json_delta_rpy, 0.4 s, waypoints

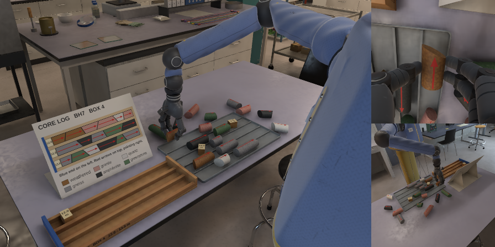R 752 -387 82, 5 -2 -100, 95 -31 6, 36, tips 0 -30 176, 15 29 177, -15 29 177. Base. Camera 102 650 857, 42 -75 -51, -87 -49 0

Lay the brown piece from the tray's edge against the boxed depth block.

{"arm": {"position": {"x": -32.0, "y": 16.3, "z": 33.7}, "rotation": {"roll": -0.2, "pitch": 0.5, "yaw": 16.3}, "grip": 0.14, "thumb": {"thumb_x": 0.0, "thumb_y": 29.5, "thumb_z": -11.9}, "index": {"index_x": 0.0, "index_y": -21.5, "index_z": -6.9}, "middle": {"middle_x": 0.0, "middle_y": -22.5, "middle_z": -7.6}}}
